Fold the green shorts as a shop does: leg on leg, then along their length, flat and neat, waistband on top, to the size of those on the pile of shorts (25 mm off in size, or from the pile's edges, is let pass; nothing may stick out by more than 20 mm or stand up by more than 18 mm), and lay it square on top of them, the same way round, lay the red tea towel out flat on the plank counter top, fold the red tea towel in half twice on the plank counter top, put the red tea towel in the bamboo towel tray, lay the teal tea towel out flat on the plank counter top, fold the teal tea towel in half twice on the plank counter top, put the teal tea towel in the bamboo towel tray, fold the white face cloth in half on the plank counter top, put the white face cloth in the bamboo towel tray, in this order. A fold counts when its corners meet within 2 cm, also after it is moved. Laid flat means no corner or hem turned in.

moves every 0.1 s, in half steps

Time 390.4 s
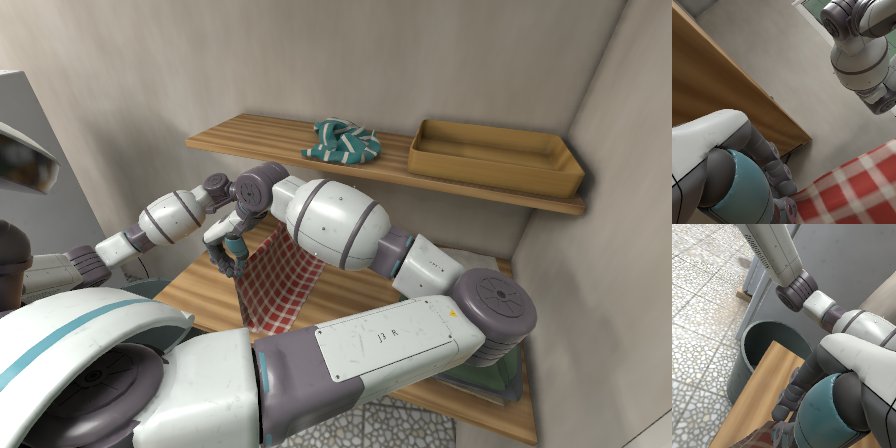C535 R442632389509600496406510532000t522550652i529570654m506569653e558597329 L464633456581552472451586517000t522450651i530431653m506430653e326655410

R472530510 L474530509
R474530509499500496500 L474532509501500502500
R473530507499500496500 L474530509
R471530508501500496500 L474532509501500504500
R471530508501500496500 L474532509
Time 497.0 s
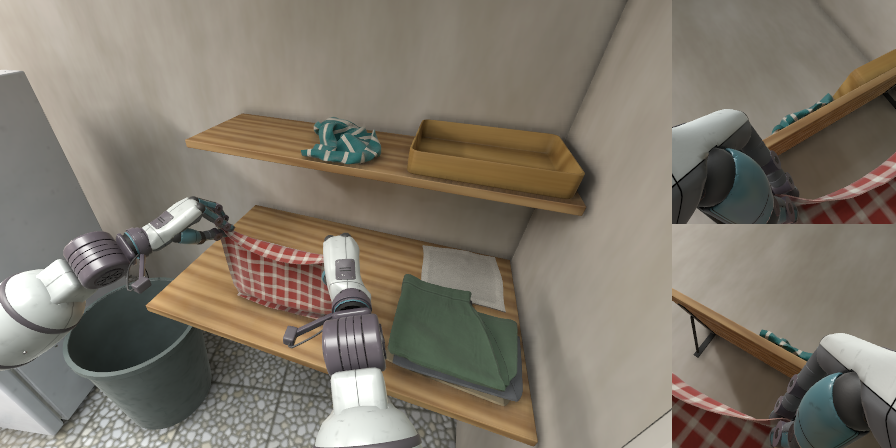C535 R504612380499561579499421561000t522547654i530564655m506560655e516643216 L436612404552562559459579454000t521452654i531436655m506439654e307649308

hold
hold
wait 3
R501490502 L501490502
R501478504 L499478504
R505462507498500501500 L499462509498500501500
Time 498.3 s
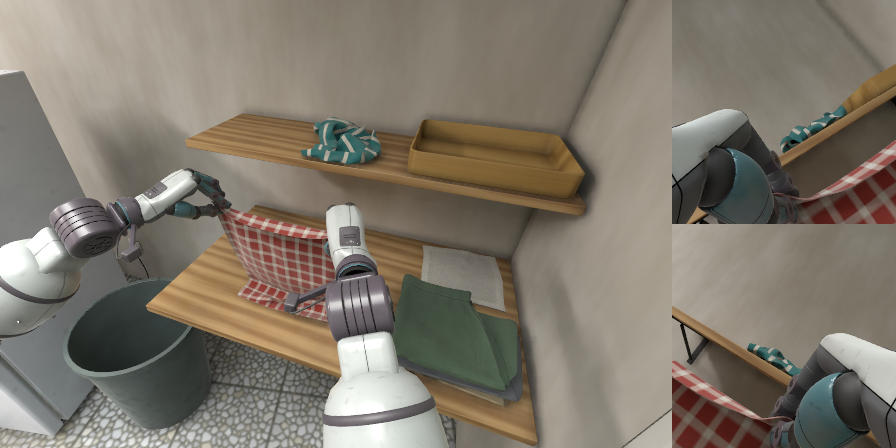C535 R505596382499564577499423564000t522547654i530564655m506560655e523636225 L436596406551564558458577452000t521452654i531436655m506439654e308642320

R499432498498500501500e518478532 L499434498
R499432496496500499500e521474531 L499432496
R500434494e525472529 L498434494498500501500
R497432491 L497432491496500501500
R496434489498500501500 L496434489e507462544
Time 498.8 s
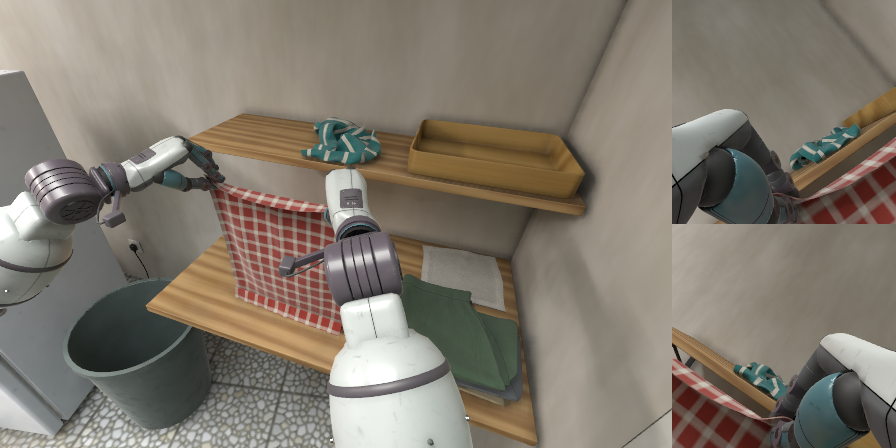C535 R504579381499566575499425566000t522547654i530564655m506560655e528630233 L436579405550566556457575450000t521452654i531436655m506439654e311634331

R495432487 L495432487499500503500
R495434487498500501500 L495434485
R495436485 L494436483
R495436480 L493438481
R494438477 L493438479
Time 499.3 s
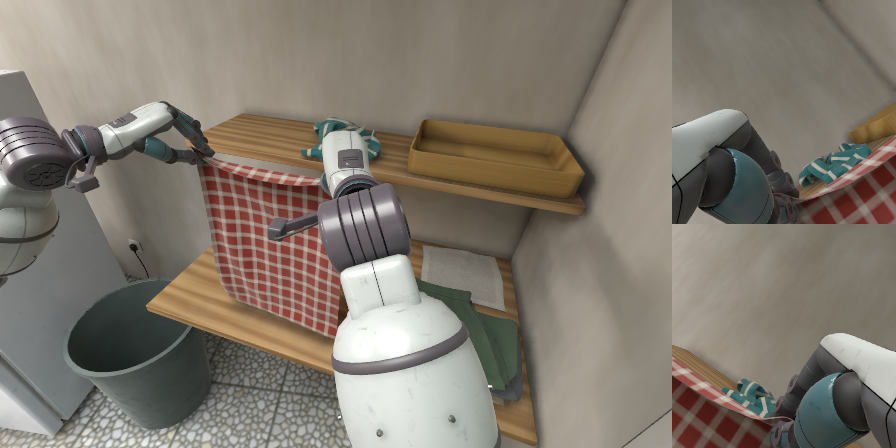C535 R503562377499566575499425566000t522547654i530564655m506560655e534622239 L434562401549567556456575450000t521452654i531436655m506439654e313625341

R492446477 L492444477
R493452479 L492450477
R494464483 L493464481498500501500
R495472487 L495474487
R497486492 L498488494
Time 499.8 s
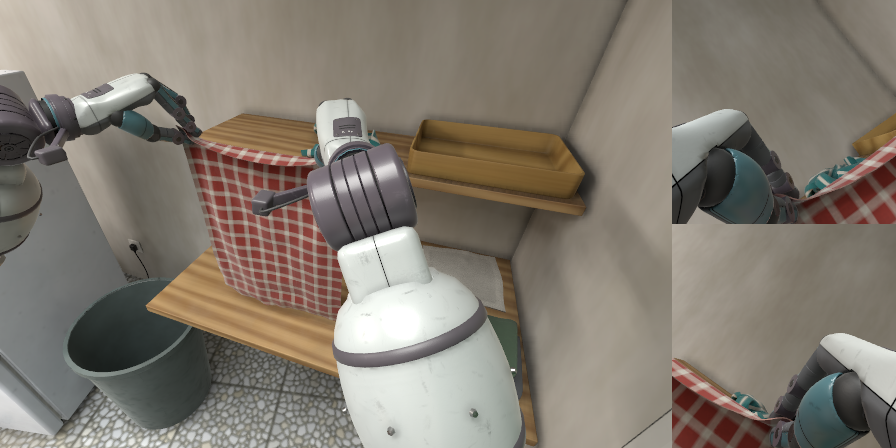C535 R501551372499566575499425566000t522547654i530564655m506560655e537616242 L432551396549567556456574450000t521452654i531436655m506439654e316619346

L499494498
hold
hold
hold
hold
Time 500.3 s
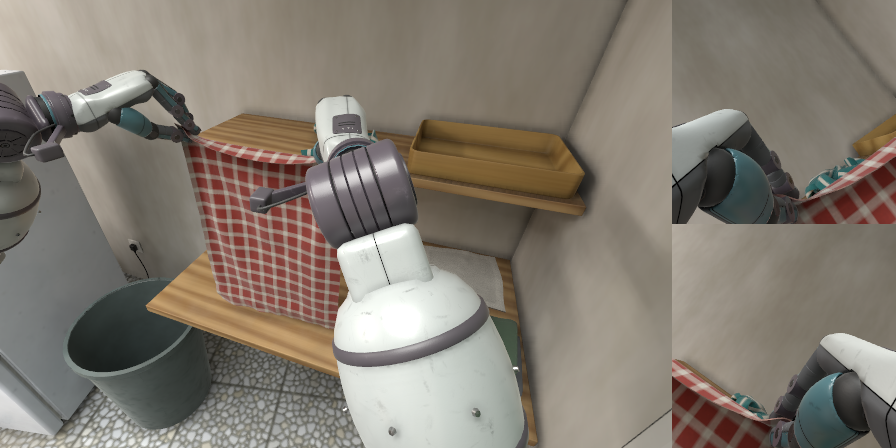C535 R501550372499567575499425566000t522547654i530564655m506560655e537616242 L432550396549567556456574450000t521452654i531436655m506439654e316618347

hold
hold
hold
hold
hold
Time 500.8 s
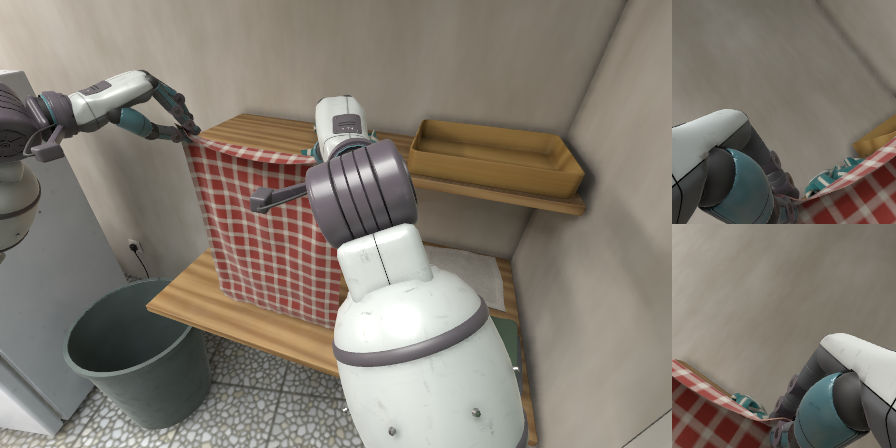C535 R501550372499566575499425566000t522547654i530564655m506560655e537616242 L432550396549567556456574450000t521452654i531436655m506439654e316618347

hold
hold
hold
hold
hold
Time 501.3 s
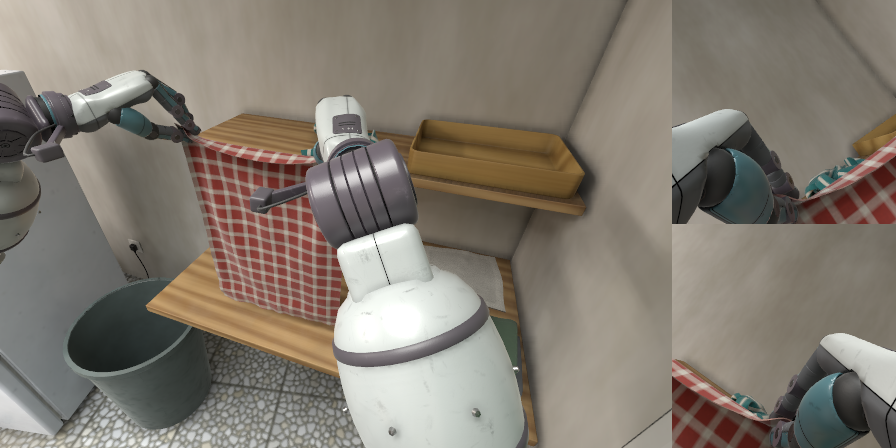C535 R501550372499566575499425566000t522547654i530564655m506560655e537616242 L432550396549567556456574450000t521452654i531436655m506439654e316618347

hold
hold
hold
hold
hold
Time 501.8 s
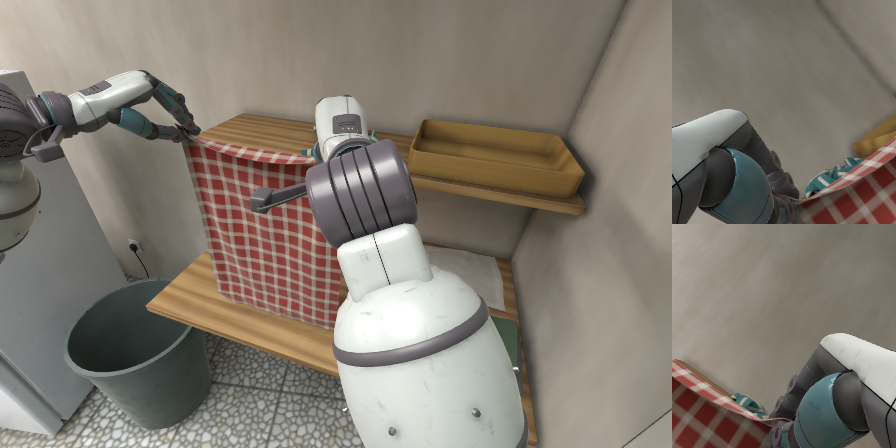C535 R501550372499566575499425566000t522547654i530564655m506560655e537616242 L432550396549567556456574450000t521452654i531436655m506439654e316618347

hold
hold
hold
hold
hold
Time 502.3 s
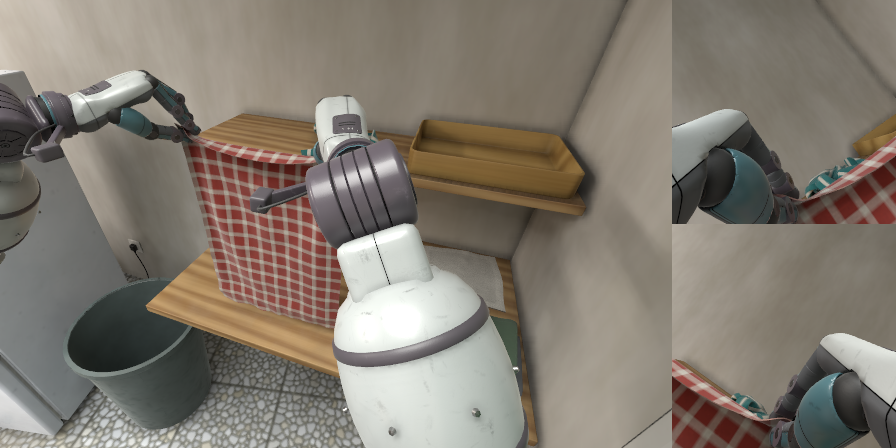C535 R501550372499566575499425566000t522547654i530564655m506560655e537616242 L432550396549567556456574450000t521452654i531436655m506439654e316618347

hold
hold
hold
hold
R497500492493500498500 L497500492497500503500
R495498485487500498500 L495500485492500507500
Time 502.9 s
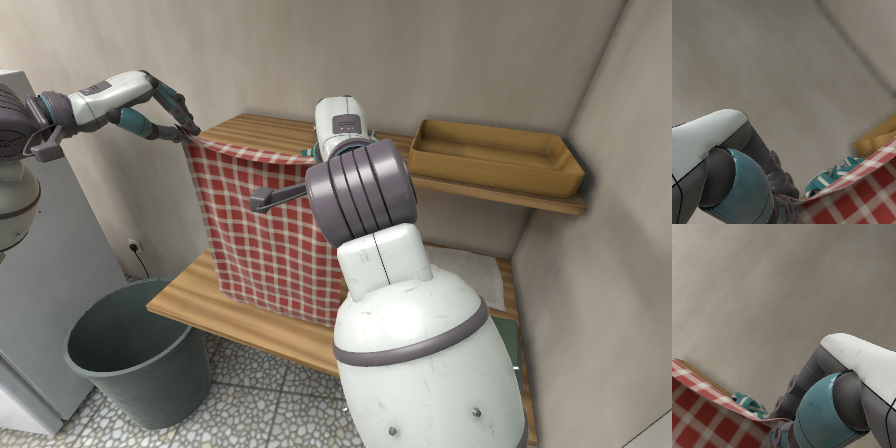C535 R501550371499568574499426568000t522547654i530564655m506560655e538615242 L432550395548568555455573449000t521452654i531436655m506439654e316618347

R491496474483500500500 L491498475487500511500
R487502469477500500500 L491500467482500515500
R485502463472500499500 L489500462479500518500
R486502460468500500500 L488504460476500521500
R486508460466500501500 L489508462474498522500
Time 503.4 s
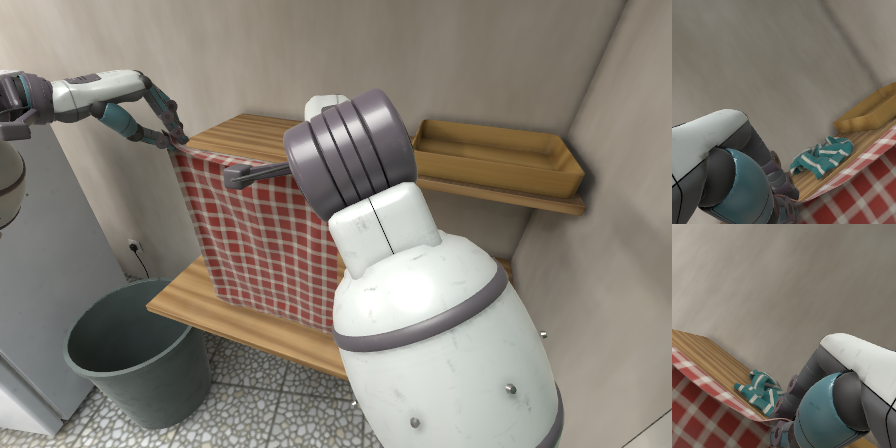C535 R498551362500581558499442581000t522547654i530564655m506560655e544604244 L429551386539581543446558439000t521452654i531436655m506439654e319609354

R484510461466498499500 L489510462474500522500
R486520460468498499500 L488520460476500521500
R486528460468500500500 L486528460478500521500e510470518
R487538469472500499500 L491538467479500520500e490470514
R492544482477500500500 L493544481483500517500e474468509
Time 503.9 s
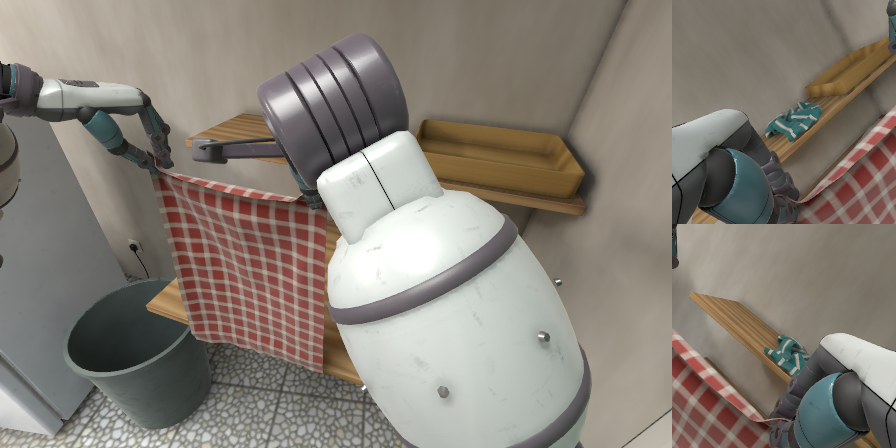C535 R494558352500594534499466594000t522548654i530564655m506560655e548595246 L426558375522594526438534429000t521452654i531436655m506439654e321601359

R498550494485500499500 L499552496489500510500e469492496
R502554506494500500500 L501552508
R509536520506500500500 L505536521504500494500
R513516531515500501500 L509516533511500490500
R518504545521500499500 L514504546516500486500
